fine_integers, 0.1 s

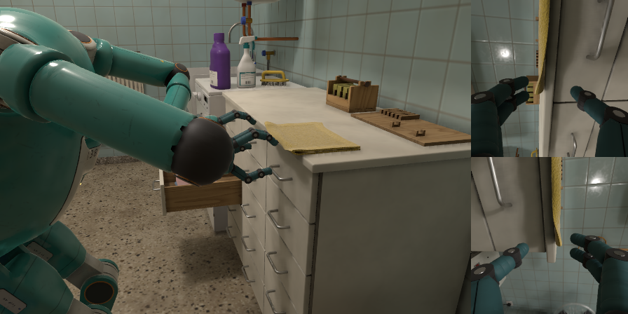R 544 -100 858, 99 1 -11, 11 0 99, 58, tips 0 -38 145, 12 37 146, -12 37 146. L 546 96 860, 99 0 -13, -13 0 -99, 58, tips 0 38 145, 12 -37 147, -12 -37 147. Base. Camera 303 -841 1133, 20 92 -34, 98 -22 -1
54414,-9963,85757,12832,13017,11587,5755,0,-3788,14507,1151,3671,14640,-1152,3682,14614,54573,9640,85973,-13050,12964,-11451,5781,0,3832,14531,1152,-3661,14661,-1151,-3658,14669,0,0,0

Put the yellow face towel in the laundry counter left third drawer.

54865,-9865,85754,12864,13049,11564,5757,0,-3811,14509,1151,3712,14598,-1152,3715,14617,55022,9687,85968,-13081,12996,-11428,5786,0,3854,14532,1151,-3653,14668,-1152,-3744,14664,0,17,0
